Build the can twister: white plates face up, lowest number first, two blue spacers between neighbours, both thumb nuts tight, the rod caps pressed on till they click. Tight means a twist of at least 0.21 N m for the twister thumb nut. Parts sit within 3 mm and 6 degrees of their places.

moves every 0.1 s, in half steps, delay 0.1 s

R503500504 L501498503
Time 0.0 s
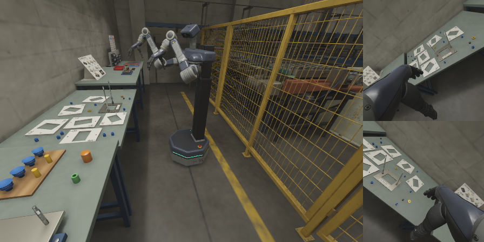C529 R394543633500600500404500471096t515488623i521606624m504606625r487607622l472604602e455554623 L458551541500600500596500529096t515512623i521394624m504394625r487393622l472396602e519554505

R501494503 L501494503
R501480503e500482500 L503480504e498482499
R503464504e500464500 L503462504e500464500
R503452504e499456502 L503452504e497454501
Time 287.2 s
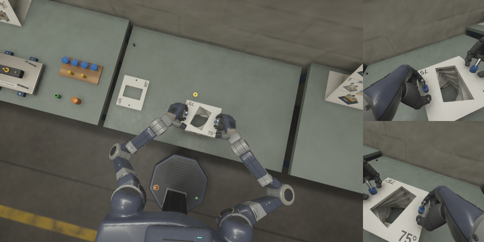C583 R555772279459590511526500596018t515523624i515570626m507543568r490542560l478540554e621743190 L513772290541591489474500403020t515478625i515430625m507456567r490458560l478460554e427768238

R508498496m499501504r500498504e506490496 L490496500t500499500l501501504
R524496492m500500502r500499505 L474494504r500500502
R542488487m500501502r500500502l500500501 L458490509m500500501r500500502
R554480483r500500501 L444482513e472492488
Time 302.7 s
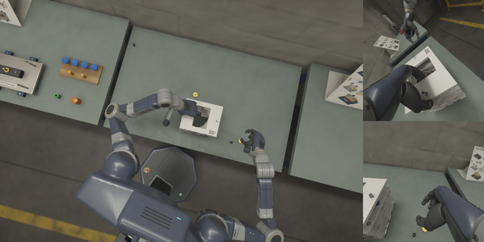C583 R589762259465590525559500581019t515523624i515570626m506544574r490540566l478539559e602736149 L518765289502600500403502524056t515489624i523418626m507418625r490457556l478458551e426753289

L500502500
L500502500
hold
L498500498
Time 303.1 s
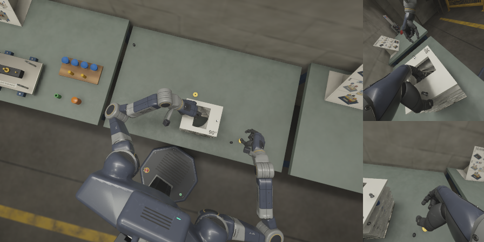C583 R589762259465590525558500581019t515523624i515570626m506544574r490540566l478539559e602736149 L518765289503600500403503524056t515489624i523418626m507418625r490457556l478458551e426753289

hold
hold
L498506500500500504500
L498512500500502506500
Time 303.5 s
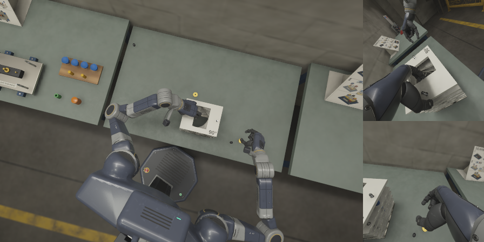C583 R589762259465590525558500581019t515523624i515570626m506544574r490540566l478539559e602736149 L518766289503600500403503524056t515489624i523418626m507418625r490457556l478458551e426754288

L498510500
Li499516498m499516497
hold
hold
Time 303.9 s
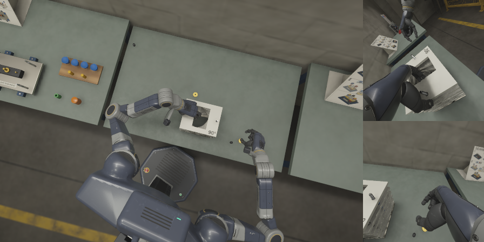C583 R589762259465590525559500581019t515523624i515570626m506544574r490540566l478539559e602736149 L518767289501600500403501526056t516489624i523418626m507418625r490457556l478458551e426754288

L498498498502502502500
L498498498502504500500
L498498498500506500500
L498498498498506500500
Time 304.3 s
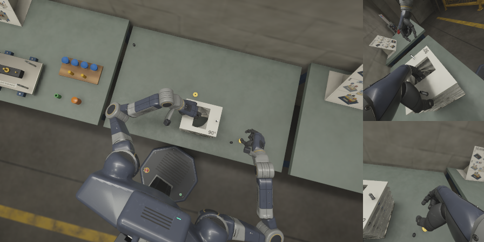C583 R589762259465590525559500581019t515523624i515570626m506544574r490540566l478539559e602736149 L518768289500600501404500527056t517489624i523418626m506418625r490457556l478458551e427753289

L498498498500506500500
hold
L498498498500498500500
L498498498500494500500t500467493
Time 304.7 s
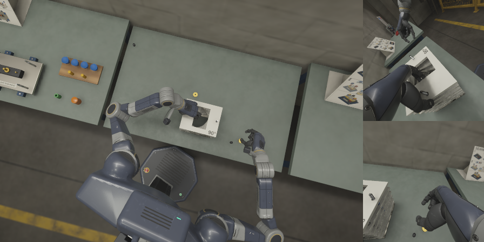C583 R589762259465590525558500581019t515523624i515570626m506544574r490540566l478539559e602736149 L518768289500600501405500530056t518489624i523418626m506419625r490457556l478458551e427753289

L498498498500492500500
L498498500500494500500
L498498500500496500500
hold
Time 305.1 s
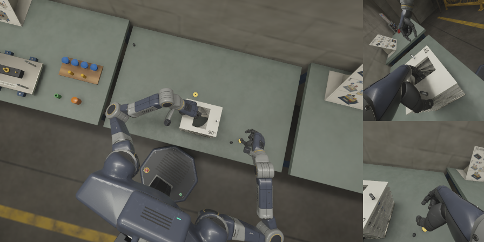C583 R589762259465590525558500581019t515523624i515570626m506544574r490540566l478539559e602736149 L518768289500600500403500526056t516489624i523418626m506418625r490457556l478458551e427753289

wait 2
L498500498t501475496i499512499m499513497
Lt500491500i500504500m500505500
Lt500501500i500499500m500499500
L498500500t500502500i500498500m500498500
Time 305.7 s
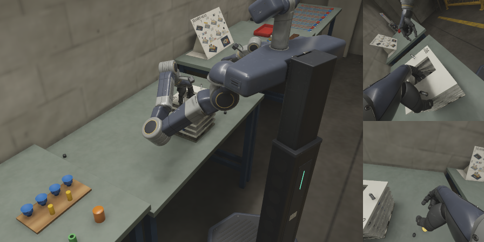C533 R553691657466590474441500581019t515523624i515570626m506544574r490540566l478539559e662664635 L502696598500600500446500416057t515490624i523418626m506418625r490457556l478458551e475682512

Lt500503500i500497500m500497500
Lt500503500i500496500m500496500
Lt500509500i500490500m500490500r500502503l500501502
Lt500507500i500493500m500493500r500503504l501502505
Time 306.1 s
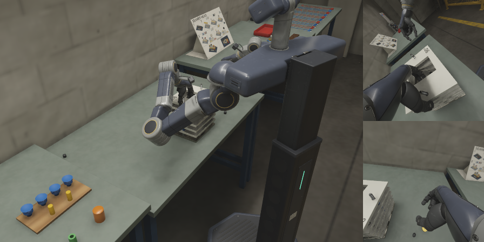C533 R553691657466590474441500581019t515523624i515570626m506544574r490540566l478539559e662664635 L502696598500600500446500416063t515493625i523415626m506415626r490457556l478458551e475682512

Lt500504500r500501505l500501504
Lr500501503
L501496497t500499500r500500502l500500502
L501484497r500500502
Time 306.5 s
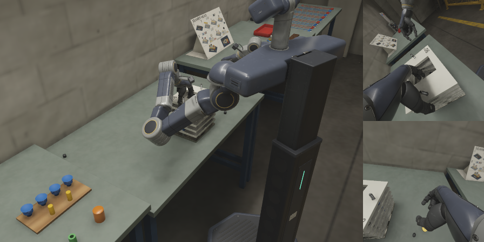C533 R553691657466590474441500581019t515523624i515570626m506544574r490540566l478539559e662664635 L502696598500600500446500416078t515500625i524407626m506407626r490459561l478460556e475682512

L501468497r500500502l500500502
L502454499r500500502e480464515
L501446496r500500502l500500501
L492444484r500500502l501500501
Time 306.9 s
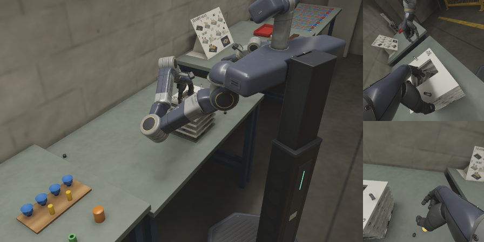C533 R553691657466590474441500581019t515523624i515570626m506544574r490540566l478539559e662664635 L502692598500600500446500416077t515499625i524407626m506407626r490459563l478460558e472678514

L485448474
L483464470r500500501l501501501
L484480472
L490490482
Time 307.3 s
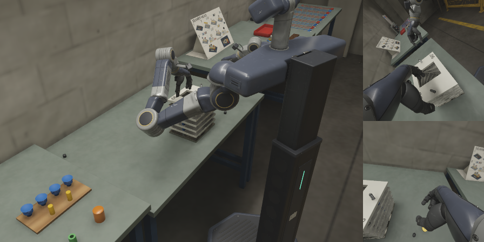C533 R553691657466590474441500581019t515523624i515570626m506544574r490540566l478539559e662664635 L500680594499600500446500416077t515499625i523407626m506407626r490460566l479460559e470673512

L498496494
hold
hold
hold
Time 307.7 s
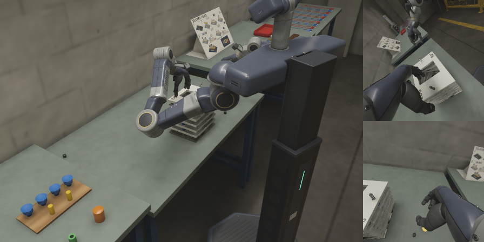C533 R553691657466590474441500581019t515523624i515570626m506544574r490540566l478539559e662664635 L498678592500600500446500416077t515499625i523407626m506407626r490460566l479461559e470672511

Rt500497501i500505501m500500504
Rt500486502i502517502m499502520
Rt500474501i505527500m498523541
Rt500471498i505527497m498555543
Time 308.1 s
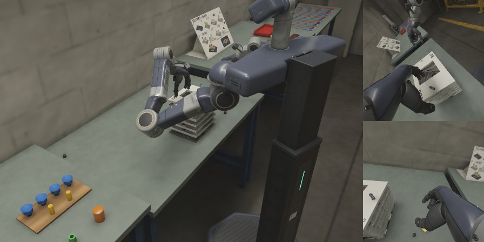C533 R553691657466590474441500581027t515518625i516578627m506543582r490540566l478539559e662664635 L498678592500600500446500416077t515499625i523407626m506407626r490460566l479461559e470672511

Rt500479497i506518497m501553527
Rm502538507
Rm502516500
hold
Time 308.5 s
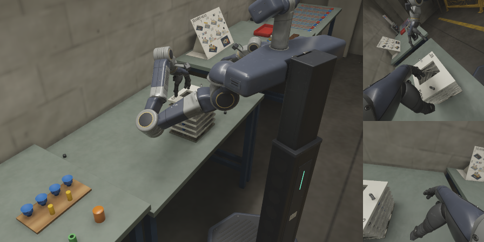C533 R553691657466590474441500581096t515488623i523606624m506600626r490540566l478539559e662664635 L498679592500600500446500416077t515499625i523407626m506407626r490460566l479461559e470672511

R502502499502496499500t500504501i500493501m500495500 L498498501t500497500i500503500m500504500
R503516503507478496500t500512501i500485501m500488500 L487498513500502500500t500489500i500510500m500512500
R507534508510458492500t500514501i500486501m500488500 L475500525500504500500t500489500i500510500m500512500
R508544510514444491500t500513500i500488500m500488500 L460502543500506500500t500490500i500510500m500511500
